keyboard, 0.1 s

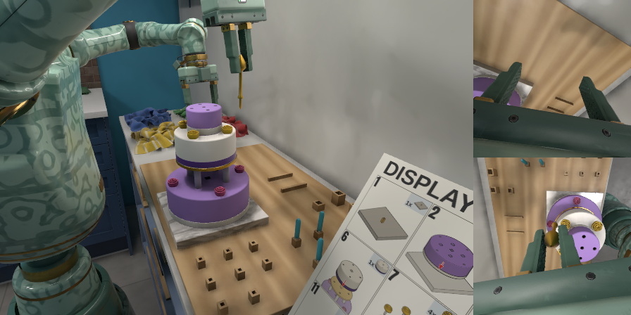R 8 76 599, 12 99 -9, -78 4 -63, 18. L -106 239 930, 10 98 -15, 79 1 62, 80. Base. Camera 431, 0 40 91, 100 1 0

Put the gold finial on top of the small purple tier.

R> a17 r6 w6 x18
